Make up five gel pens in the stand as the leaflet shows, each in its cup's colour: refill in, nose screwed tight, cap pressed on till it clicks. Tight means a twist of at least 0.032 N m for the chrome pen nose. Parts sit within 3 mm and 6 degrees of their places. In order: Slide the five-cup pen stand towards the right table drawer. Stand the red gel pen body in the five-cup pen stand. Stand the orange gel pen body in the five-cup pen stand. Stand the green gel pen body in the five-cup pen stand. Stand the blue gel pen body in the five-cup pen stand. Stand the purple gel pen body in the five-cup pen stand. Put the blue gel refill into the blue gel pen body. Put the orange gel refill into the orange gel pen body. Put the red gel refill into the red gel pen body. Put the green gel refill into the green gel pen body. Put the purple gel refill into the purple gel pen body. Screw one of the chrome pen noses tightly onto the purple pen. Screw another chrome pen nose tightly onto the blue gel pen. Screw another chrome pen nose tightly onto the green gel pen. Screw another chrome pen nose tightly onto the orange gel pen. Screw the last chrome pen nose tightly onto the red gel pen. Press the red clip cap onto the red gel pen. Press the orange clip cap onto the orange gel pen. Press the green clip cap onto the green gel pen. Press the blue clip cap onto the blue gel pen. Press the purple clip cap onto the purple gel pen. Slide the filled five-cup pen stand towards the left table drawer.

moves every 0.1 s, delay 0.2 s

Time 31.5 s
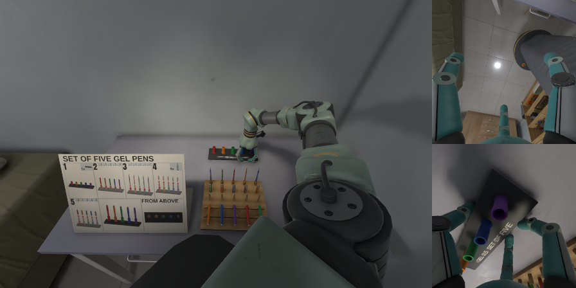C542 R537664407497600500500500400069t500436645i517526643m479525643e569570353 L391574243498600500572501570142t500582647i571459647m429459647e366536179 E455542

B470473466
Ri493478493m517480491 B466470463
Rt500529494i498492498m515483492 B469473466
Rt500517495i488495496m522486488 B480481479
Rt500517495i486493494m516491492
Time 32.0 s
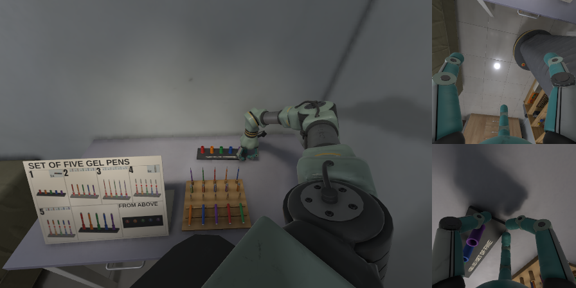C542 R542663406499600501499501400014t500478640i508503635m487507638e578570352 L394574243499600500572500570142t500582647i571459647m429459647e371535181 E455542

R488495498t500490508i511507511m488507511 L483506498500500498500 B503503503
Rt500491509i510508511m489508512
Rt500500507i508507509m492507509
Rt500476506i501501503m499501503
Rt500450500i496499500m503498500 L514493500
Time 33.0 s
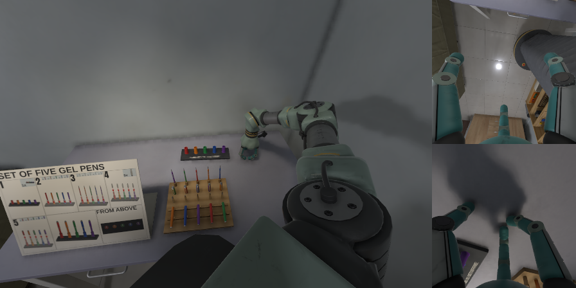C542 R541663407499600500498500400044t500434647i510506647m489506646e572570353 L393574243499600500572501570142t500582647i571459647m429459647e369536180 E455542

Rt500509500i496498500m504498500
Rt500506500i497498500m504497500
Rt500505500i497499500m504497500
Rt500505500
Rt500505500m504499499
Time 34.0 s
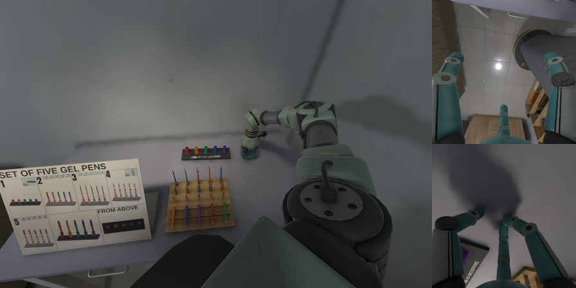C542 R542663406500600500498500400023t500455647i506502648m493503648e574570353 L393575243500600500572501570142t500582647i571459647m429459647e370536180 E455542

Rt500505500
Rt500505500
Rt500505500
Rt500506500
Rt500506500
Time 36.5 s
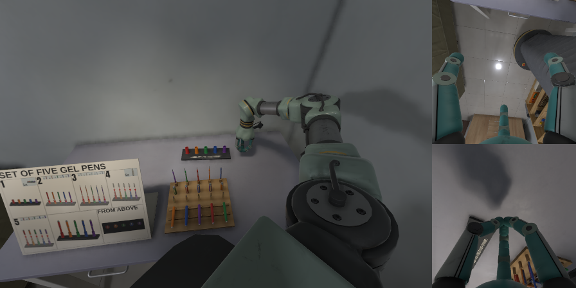C542 R530649407499600500499500400000t500492647i506503648m494503648e569565355 L393575243499600500572501570142t500582647i571459647m429459647e370535180 E455542

R440496504500497500500m506496496
R449496502
R461496502500498500500i494496496
R477497500
hold
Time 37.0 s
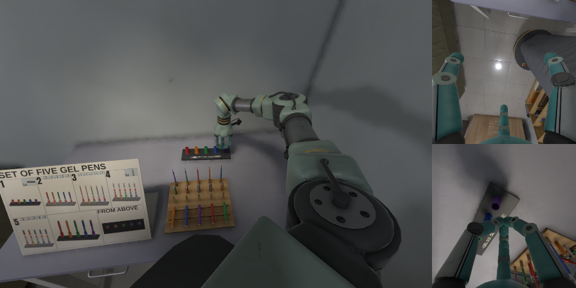C542 R506647409500600500503500400000t500492647i506503648m494503648e551567360 L393575243500600500572501570142t500582647i571459647m429459647e370535180 E455542

hold
Rt500504497
hold
Ri495497496m505496496
Rt500504498
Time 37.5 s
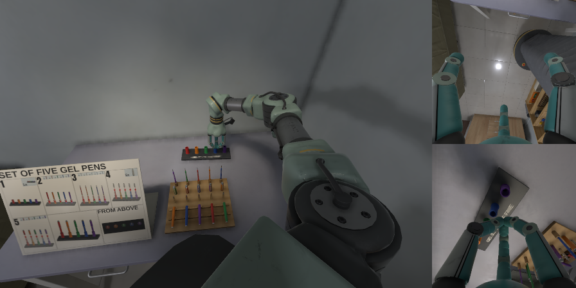C542 R502647410500600500504500400000t500491647i506502647m494503647e549567361 L393575243499600500572501570142t500582647i571459647m429459647e370535180 E455542

Rt500501500i498499499m502498499
R501498499t500479506i520512506m480511506
Rt500445506i546526506m454526506
Rt500437501i556532501m444532501
Ri544526496m456526496
Rt500475494i528517493m472517493
Rt500487496i514509495m485509495
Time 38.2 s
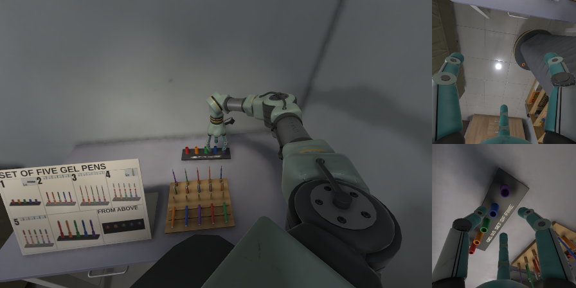C542 R502647410500600500504500400105t500436653i551528653m449528653e549567361 L393575243500600500572501570142t500582647i571459647m429459647e370535180 E455542

Rt500491497
Rm497502498
R500502499m500501499
R500510498t500500499
R500521497t500502500
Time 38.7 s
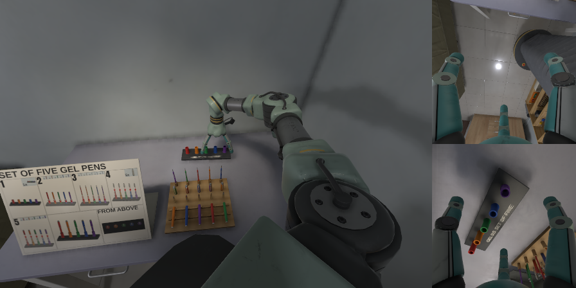C542 R502647410500600500504500400142t500416647i571541647m428541647e549567361 L393575243500600500572501570142t500582647i571459647m429459647e370535180 E455542

R501532497
R501537497
R501534498
R501525498501501500500
R500513498
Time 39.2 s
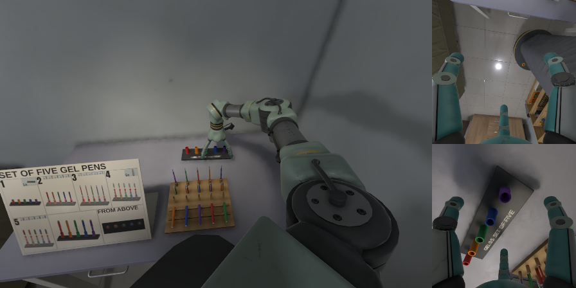C542 R502658409500600499504499400142t500418647i571541647m429541647e545574360 L393575243500600500572501570142t500582647i571459647m429459647e370535180 E455542

hold
hold
hold
Rt500505500i495498499m504497500
hold
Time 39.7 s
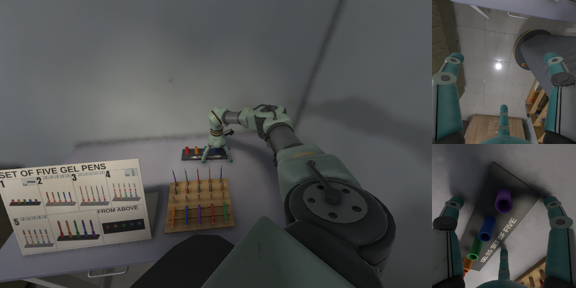C542 R502663409500600500503500400142t500418647i571541647m429541647e544576359 L393575243499600500572501570142t500582647i571459647m429459647e370535180 E455542

Rt500504500m504497500
Rt500503500i497498500m504498500
Rt500503500i496497500m504498500
Rt500503500i495497500m504498500
Rt500503500m503498500
Rt500503500i496498500m503498500
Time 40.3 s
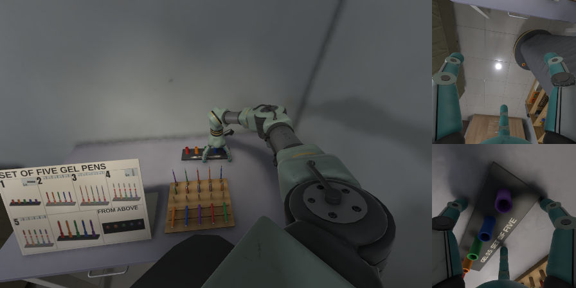C542 R502663409500600500503500400128t500426647i562535647m438536647e544576359 L393575243500600500572501570142t500582647i571459647m429459647e370535180 E455542

Rt500503500i496498500m503498500
Rt500503500i496497500m503498500
Rt500503500i496497500m503498500
Rt500503500i496497500m504498500
Rt500503500i495498500
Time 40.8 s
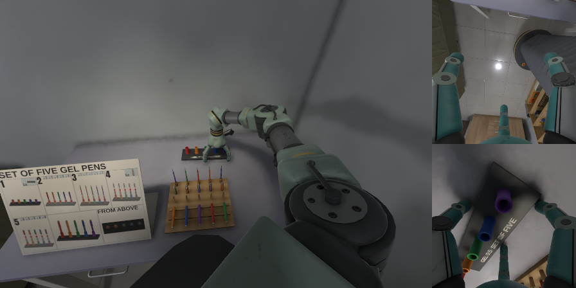C542 R502663409500600500503500400119t500431647i557532647m442533647e544576359 L393575243500600500572501570142t500582647i571459647m429459647e370535180 E455542

Rt500503500i495498500m504498500
Rt500504500i495498500m504498500
Rt500504500i495497500
Rt500504500i496497500m504498500
Rt500499500i500499500m504498500
Rm504498500
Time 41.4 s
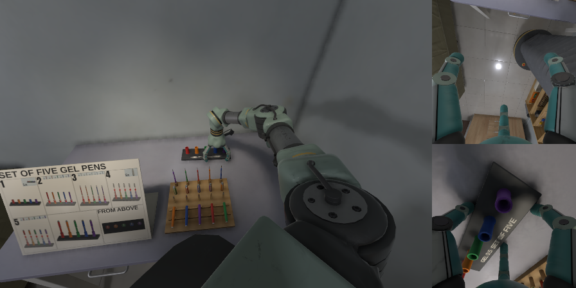C542 R502663409500600500503500400105t500436647i549529646m449530647e544576359 L393575243500600500572501570142t500582647i571459647m429459647e370535180 E455542

Rm504497500
Rm504497500
Rm504497500
Rm504497500
hold
Rm504497500
hold
hold
Rm504497500
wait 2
Rt500509500i495497500m504496500
Rt500522499i478488498m520487497
Rt500534497i464479492m534478490
Rt500539494i462475488m539474485
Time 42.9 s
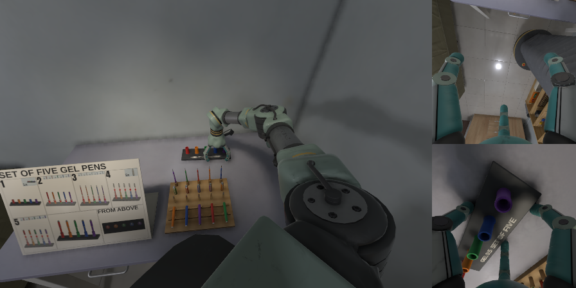C542 R502663409500600500504500400100t500436647i548528646m455528647e544576359 L393575243500600500572501570142t500582647i571459647m429459647e370535180 E455542

Rt500539494i473475490m529474488
Rt500545491i480473489m521471488
Rt500543492i484471490m515470490
Ri485471490m514469490
Ri486470491m513469491
Ri487470491m512468491
hold
Ri489470492m510468491
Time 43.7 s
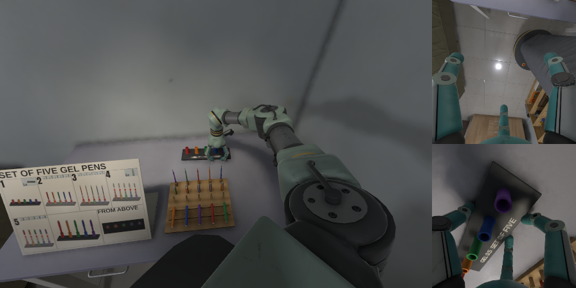C542 R502663409500600500503500400076t500437646i528526645m475526644e544577359 L393575243500600500572501570142t500582647i571459647m429459647e370535180 E455542

hold
Ri491469492m508467491
hold
Ri493469492m506466491
hold
Ri494468492m505467492
R502498501
R507498501
R514498501
R522498501
R530498501
R536498501
R539498501i497469492m508469491
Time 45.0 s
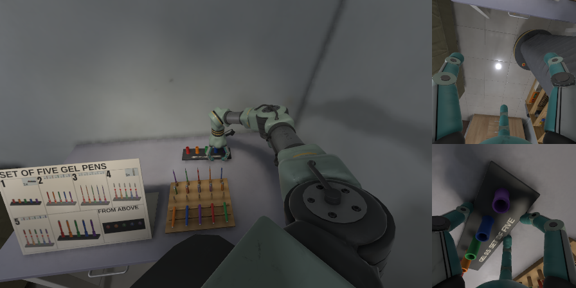C542 R505663409499600499505499400076t500435645i527524645m473523645e549576359 L393575243500600500572500570142t500582647i571459647m429459647e371535179 E455542

R539498500
R538498500501502499500
R537498500
R537498499i499470493
R537498499
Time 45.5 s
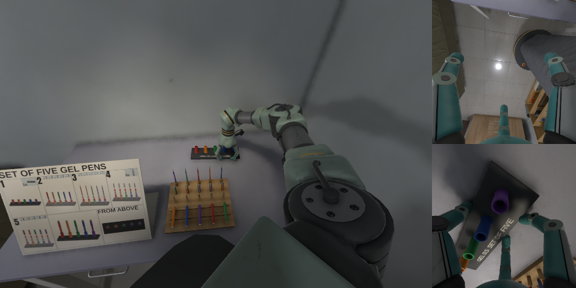C542 R517663409499600499504499400075t500433645i526523645m472521645e558575357 L394575243500600500572501570142t500582647i571459647m429459647e370535179 E455542

R538497500501502499500
R538497500
R538498500m510471491
R536498499
R535497499
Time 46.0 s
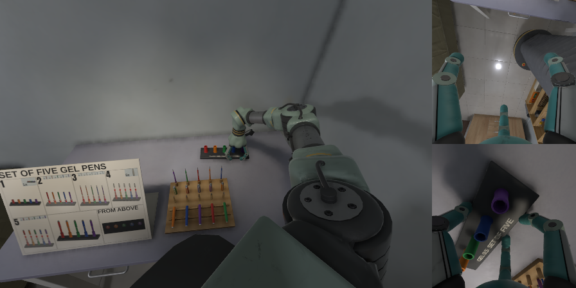C542 R530663409499600499503499400075t500433645i526523645m472521645e566573355 L393575243500600500572501570142t500582647i571459647m429459647e370535179 E455542

R534497499
R529497499i500470493m511471490
R520497499
hold
hold
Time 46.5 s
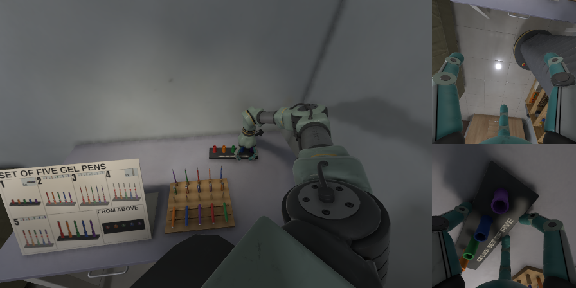C542 R541663409499600499503499400075t500433645i526523645m472521645e572572353 L393575243500600500572501570142t500582647i571459647m429459647e370535179 E455542

hold
hold
Rt499532499i502479497m505481495
Rt500494501i518510502m482510502
Rt500495501
Ri518510501m482510501
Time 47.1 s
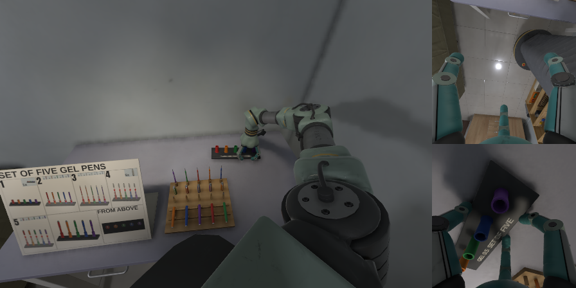C542 R542663409499600499503499400078t500432645i528524645m471522645e572572353 L393575243500600500572501570142t500582647i571459647m429459647e370535179 E455542

Rt500493500i518511499m482511499
Rt500495500i518507498m483508498
Rt500496501i512502499m488503499
Rt500497501i505498500m495499500
Rt500496501i501497501
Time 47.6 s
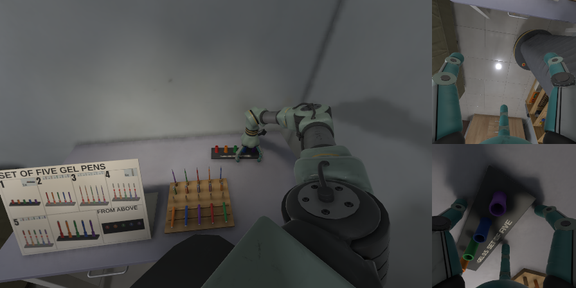C542 R543663409500600500502500400126t500423646i557537646m442536646e572572353 L393575243499600500572501570142t500582647i571459647m429459647e370535180 E455542

Rt500496500m501498501
Rt500499500
Rt500502499
Rt500503500
hold
R500494499
R500485499
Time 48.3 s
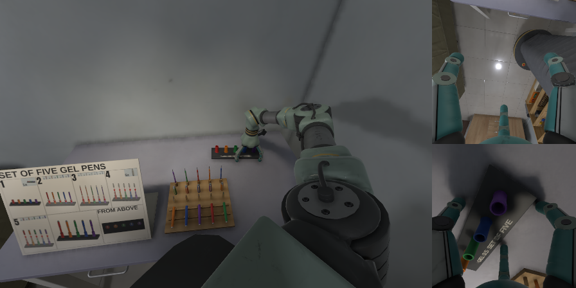C542 R543663409500600500502500400126t500422647i558534647m442534647e572572353 L393575243499600500572501570142t500582647i571459647m429459647e370535180 E455542

R500473498
R500460498
R496450496
R491444494
R482443489
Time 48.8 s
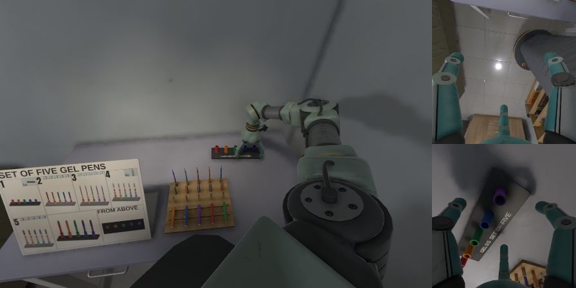C542 R542652409500600500502500400126t500422647i558534647m442534647e576566352 L393575243499600500572501570142t500582647i571459647m429459647e370535180 E455542

R474444485
R469446482
R467448481
R469454483
R474461485
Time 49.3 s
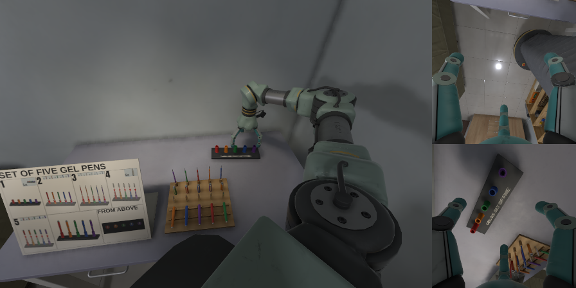C542 R532629404500600500502500400126t500422647i558534647m442534647e579559351 L393575243499600500572501570142t500582647i571459647m429459647e370535180 E455542

R481472489
R490484493
R496492496
Re497497502
hold
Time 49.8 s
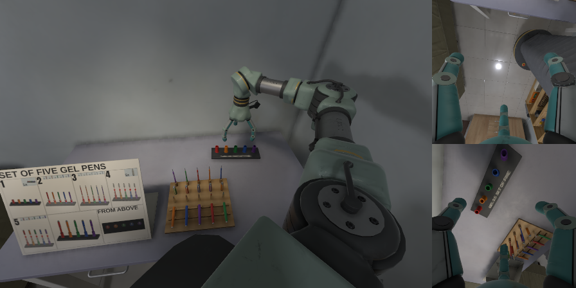C542 R525619400500600500502500400126t500422647i558534647m442534647e578556352 L393575243500600500572501570142t500582647i571459647m429459647e370535180 E455542

hold
hold
R500499499t500506500i492495500m509494500
Rt500522504i479487501m521487501
Rt500533505i479487501m515491503
Rt500530503i482489500m510494504
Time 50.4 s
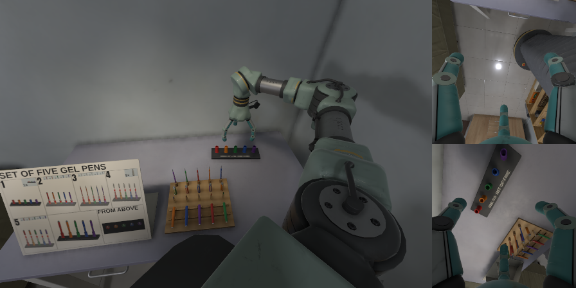C542 R525619400500600500502500400117t500426647i554532647m447531647e577556352 L393575243499600500572501570142t500582647i571459647m429459647e370536180 E455542

Rt500528500i484491499m510495503
Rt500526498i485492499m512493502
Rt500523498m514492501
Rt500523496m515492499
Rt500516497m515491498
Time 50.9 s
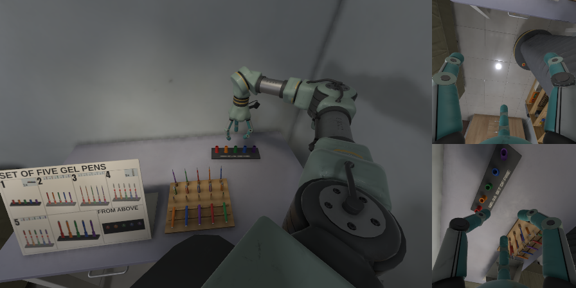C542 R525619400500600500502500400049t500472650i527516647m467519651e577556352 L393575243499600500572501570142t500582647i571459647m429459647e370536180 E455542

Rm516491497
Rm515491496
Rm511494497
hold
Rm503498499
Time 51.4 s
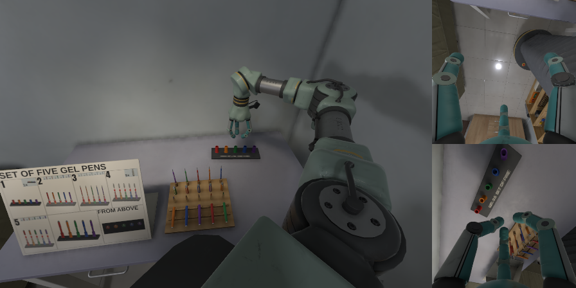C542 R525619400500600500502500400016t500492647i523514646m489507648e577556352 L393575243499600500572501570142t500582647i571459647m429459647e370536180 E455542

hold
R498498497500499501500
R495498496500497502500
R490499494499495504500
R485499492499492506500
R480498490498489508500e496498503
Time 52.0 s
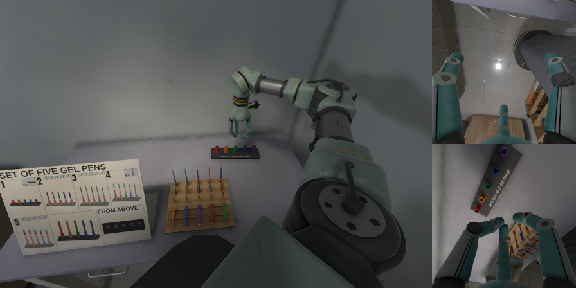C542 R523619399498600500505500400013t500492647i523513646m492504647e577556352 L393575243499600500572501570142t500582647i571459647m429459647e370536180 E455542

R475497487498486510500e497496503
R470496484498484512500e496497502
R466495481498482514500e497498503
R462493478498481516500e495499503
R458491476498480518500e495498503
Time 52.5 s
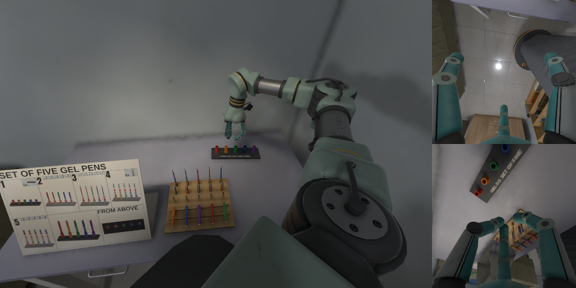C542 R514619395486599496522499402013t500492647i523513646m492504647e577555353 L393575243500600500572501570142t500582647i571459647m429459647e370536180 E455542

R455489472499479520500e495498503
R452486469499478523500e495497502 Le500499501
R451482467499479525500e495498501
R450478465499480526500e495497502 Le500501501
R450473464500481528500e495496501
